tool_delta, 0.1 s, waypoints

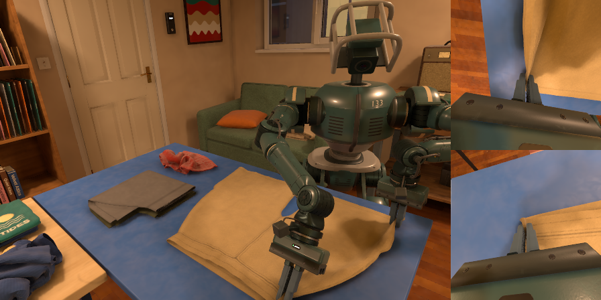R 93 513 435, -39 80 -45, -75 1 66, 5. L 452 517 670, 0 100 -2, -67 1 74, 5. Base. Camera 1311, -2 37 93, 100 6 0

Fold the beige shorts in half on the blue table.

R504504496499500500501 L500503490500500499495 B500500500
